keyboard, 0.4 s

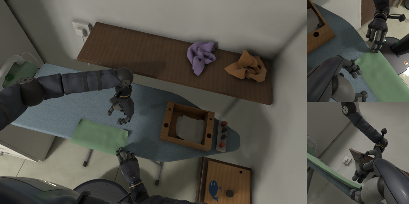R -87 948 231, -36 44 82, -18 -90 41, 20, tips 15 28 124, 24 62 125, 6 65 125, -10 40 66, -21 39 59. L -113 845 367, -61 78 -10, -75 -54 38, 39, tips 15 -20 124, 23 -73 125, 6 -73 125, -10 -40 66, -21 -39 59. Base. Camera 1833, 6 88 47, 100 -7 0

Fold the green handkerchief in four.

R> d1 r1 s3 x13 thumb 0 5 0 index 0 -5 0 middle 0 -6 0
